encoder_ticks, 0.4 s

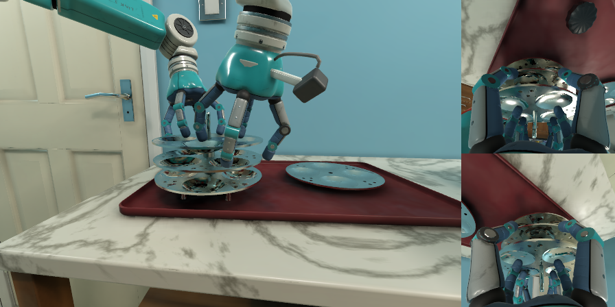R joints 133 16 -108 84 -55 43 160, 438 136 98, 20 30 -93, -22 94 26, 84, tips 0 -49 123, 49 0 123, 0 49 123, -48 0 123. L joints 108 62 -102 79 -44 80 40, 513 247 98, -21 -31 -93, 95 15 -26, 84, tips 0 49 123, 48 0 123, 0 -48 123, -48 0 123. Torso joints 318. Base. Head 22 11. Camera 165 35 141, 91 36 -20, 37 -93 0
3561,2231,824,3003,1423,2538,3870,84,0,-49,123,49,0,123,0,49,123,-48,0,123,3273,2751,882,2942,1549,2962,2501,84,0,49,123,48,0,123,0,-48,123,-48,0,123,318,0,0,2048,2295,2176

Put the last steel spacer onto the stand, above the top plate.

3585,2267,840,3028,1439,2562,3865,85,0,-49,123,48,0,123,0,49,123,-48,0,123,3290,2752,893,2900,1557,3012,2487,84,0,49,123,48,0,123,0,-49,123,-48,0,123,318,0,0,2048,2295,2176
